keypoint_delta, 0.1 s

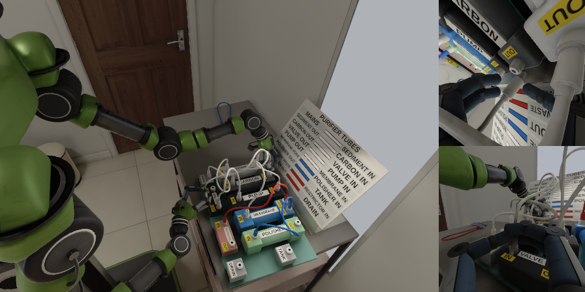R -53 792 582, 61 -24 75, 77 -5 -64, 0, tips 0 -7 125, 12 -2 124, -12 13 131. L 231 798 676, 26 67 -69, 60 45 66, 32, tips 0 25 129, 12 -24 131, -12 -24 131. Base. Camera 1757, 1 70 72, 100 -1 0

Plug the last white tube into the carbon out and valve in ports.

R500500500t500518485i500494495m500477486 L490492500516498512518514515t500500500i500500500m500500500 B500500500
